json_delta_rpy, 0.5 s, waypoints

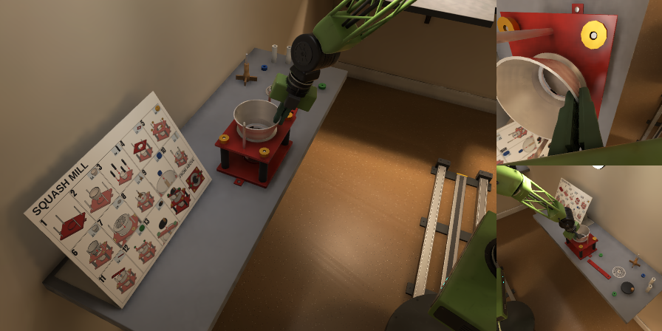R 742 136 139, 27 18 -95, -79 -52 -32, 4. Base. Camera 247 839 855, 45 -53 -72, -76 -66 1

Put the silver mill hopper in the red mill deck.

{"arm": {"position": {"x": 0.4, "y": 0.4, "z": -1.7}, "grip": 0.21}}
